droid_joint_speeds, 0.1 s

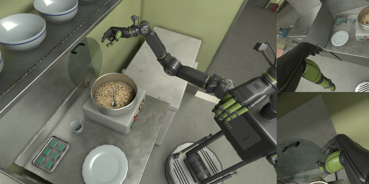R joints 74 56 1 61 42 -71 55, 574 -652 414, 83 33 -44, 40 -91 7, 14, tips 15 26 124, 15 67 125, 6 43 75, -10 40 66, -21 39 60. L joints 158 7 -85 73 117 -106 72, 293 -42 533, 0 0 -100, -100 0 0, 96, tips 15 12 123, 21 -106 124, 4 -106 125, -13 -107 122, -28 -104 102. Torso joints 442. Camera 733 126 1030, -26 -53 -80, -93 37 6

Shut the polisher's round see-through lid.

[0.09, -0.09, 0.01, -0.26, -0.16, 0.28, 0.15, 0.85, 0.000, 0.000, 0.000, 0.000, 0.000, 0.000, 0.000, 0.000, 0.000, 0.000, 0.000, 0.000, 0.000, 0.000, 0.000, 0.00, 0.00, 0.00, 0.01, 0.00, 0.00, 0.00, 0.00, 0.000, 0.000, 0.000, 0.000, 0.000, 0.000, 0.000, 0.000, 0.000, 0.000, 0.000, 0.000, 0.000, 0.000, 0.000, 0.000]
